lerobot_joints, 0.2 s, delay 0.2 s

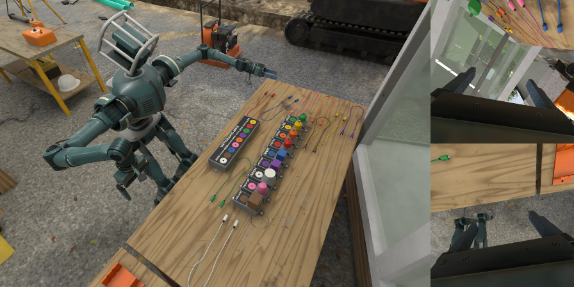R joints 132 75 -111 96 -78 109 -159, 399 -442 235, 0 0 -100, 0 -100 0, 110. L joints 60 83 -60 97 20 -28 -92, 600 528 226, 96 21 -18, -26 91 -31, 110. Torso joints 369. Base. Camera 919 -704 988, -36 57 -74, 87 49 -4
{"right_j1.pos": 131.6, "right_j2.pos": 75.3, "right_j3.pos": -110.6, "right_j4.pos": 95.9, "right_j5.pos": -77.7, "right_j6.pos": 108.5, "right_j7.pos": -159.3, "right_grip.pos": 100, "left_j1.pos": 59.9, "left_j2.pos": 82.7, "left_j3.pos": -60.5, "left_j4.pos": 97.1, "left_j5.pos": 19.5, "left_j6.pos": -27.8, "left_j7.pos": -92.4, "left_grip.pos": 100, "t1.pos": 369.4, "forward.pos": 0.0, "left.pos": 0.0, "turn_left.pos": 0.0}

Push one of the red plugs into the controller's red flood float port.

{"right_j1.pos": 131.5, "right_j2.pos": 75.3, "right_j3.pos": -110.6, "right_j4.pos": 95.9, "right_j5.pos": -77.7, "right_j6.pos": 108.5, "right_j7.pos": -159.3, "right_grip.pos": 100, "left_j1.pos": 76.2, "left_j2.pos": 72.6, "left_j3.pos": -82.1, "left_j4.pos": 91.4, "left_j5.pos": 33.6, "left_j6.pos": -53.7, "left_j7.pos": -83.3, "left_grip.pos": 100, "t1.pos": 370.0, "forward.pos": 0.0, "left.pos": 0.0, "turn_left.pos": 0.0}
